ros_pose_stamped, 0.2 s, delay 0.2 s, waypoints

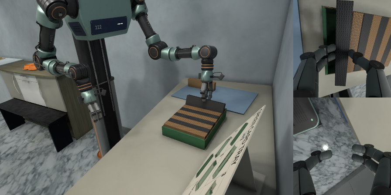R 261 -265 106, 30 -6 -95, 91 -27 30, 40, tips 0 -29 130, 12 28 131, -12 28 131. L 563 201 103, 11 -25 -96, 12 -96 26, 26, tips 0 22 145, 12 -21 146, -12 -21 146. Base. Camera 953 -610 547, -64 63 -43, 73 68 -9
right_pose: {position: {x: 0.2613, y: -0.2655, z: 0.1060}, orientation: {x: 0.790, y: 0.593, z: 0.104, w: 0.113}}
right_gripper: {position: 0.0397}
right_thumb: {thumb_x: 0.0000, thumb_y: -0.0291, thumb_z: 0.1296}
right_index: {index_x: 0.0115, index_y: 0.0278, index_z: 0.1309}
right_middle: {middle_x: -0.0115, middle_y: 0.0276, middle_z: 0.1307}
left_pose: {position: {x: 0.5627, y: 0.2014, z: 0.1028}, orientation: {x: 0.988, y: 0.065, z: 0.049, w: 0.128}}
left_gripper: {position: 0.0259}
left_thumb: {thumb_x: 0.0000, thumb_y: 0.0217, thumb_z: 0.1448}
left_index: {index_x: 0.0115, index_y: -0.0213, index_z: 0.1462}
left_middle: {middle_x: -0.0115, middle_y: -0.0212, middle_z: 0.1463}
base: {forward: 0.0000, left: 0.0000, turn_left: 0.000}

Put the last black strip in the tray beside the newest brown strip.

right_pose: {position: {x: 0.2612, y: -0.2657, z: 0.1060}, orientation: {x: 0.790, y: 0.593, z: 0.104, w: 0.114}}
right_gripper: {position: 0.0393}
right_thumb: {thumb_x: 0.0000, thumb_y: -0.0289, thumb_z: 0.1299}
right_index: {index_x: 0.0115, index_y: 0.0280, index_z: 0.1308}
right_middle: {middle_x: -0.0115, middle_y: 0.0274, middle_z: 0.1303}
left_pose: {position: {x: 0.5595, y: 0.1974, z: 0.0703}, orientation: {x: 0.988, y: 0.062, z: 0.072, w: 0.125}}
left_gripper: {position: 0.0115}
left_thumb: {thumb_x: 0.0000, thumb_y: 0.0152, thumb_z: 0.1433}
left_index: {index_x: 0.0115, index_y: -0.0148, index_z: 0.1444}
left_middle: {middle_x: -0.0115, middle_y: -0.0148, middle_z: 0.1445}
base: {forward: 0.0004, left: -0.0003, turn_left: 0.001}
